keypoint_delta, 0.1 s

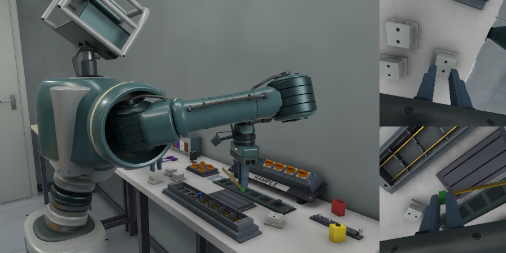R 161 339 868, 0 100 0, -20 0 98, 11. L -139 377 1130, 1 100 1, -78 1 -62, 22. Base. Camera 1288, 0 18 98, 100 1 0

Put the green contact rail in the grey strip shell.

R491497503495501510506501490 L500500500
